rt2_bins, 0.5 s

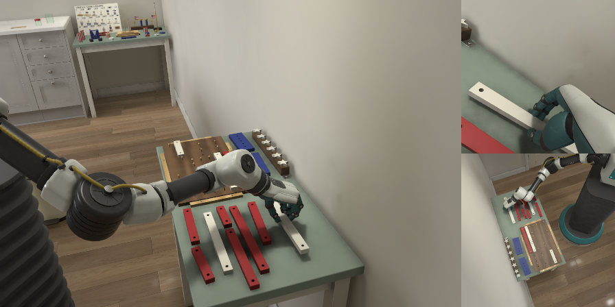R 401 -691 35, 7 -8 -99, 64 -77 11, 17, tips 15 31 125, 24 62 126, 7 63 125, -9 41 58, -21 40 52. Base. Camera -348 -911 663, 78 38 -49, 42 -91 -4

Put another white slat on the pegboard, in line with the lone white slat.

0 148 194 150 128 128 128 250 128 128 128 128 128 128 128 128 128 127 129 128 128 129 127 128 128 128
